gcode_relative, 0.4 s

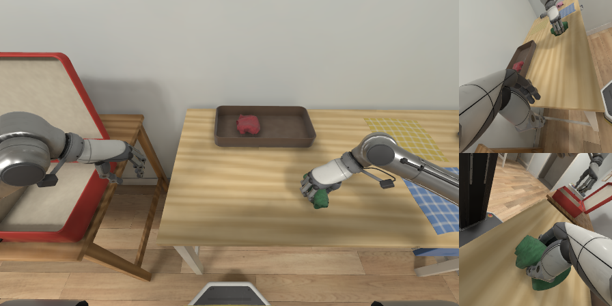R 435 -283 882, 0 0 -100, -15 99 0, 21, tips 15 29 135, 25 66 135, 6 68 135, -12 62 132. L 432 286 1003, 0 0 -100, -56 83 0, 36, tips 14 -24 135, 25 -77 136, 6 -77 135, -12 -77 131. Base. Head 0 50. Camera 131 0 1468, 64 0 -77, 0 -100 0

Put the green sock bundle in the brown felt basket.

T1 G91 G1 X-0.2 Y-0.1 Z4.9 A0.0 B0.0 C0.0 S6.3
